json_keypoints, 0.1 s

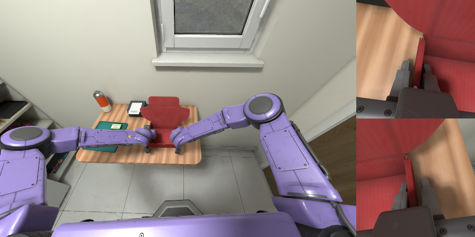R 551 -41 32, 65 -9 -75, -7 -100 6, 22. L 563 155 32, 66 1 -75, -6 -100 -7, 23. Base. Camera 126 -3 675, 64 -3 -77, -4 -100 0
{"right": {"points": [472.0, -29.8, 122.5, 551.9, -19.8, 31.0, 549.1, -61.9, 33.8]}, "left": {"points": [483.8, 153.8, 121.9, 561.7, 134.1, 30.3, 564.3, 176.6, 33.3]}, "base": [0.0, 0.0, 0.000]}

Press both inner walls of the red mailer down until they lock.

{"right": {"points": [470.8, -30.5, 103.0, 551.4, -22.3, 12.3, 548.7, -61.4, 14.9]}, "left": {"points": [482.7, 154.0, 103.1, 560.9, 135.7, 11.7, 563.3, 175.2, 14.4]}, "base": [-0.1, 0.0, 0.000]}
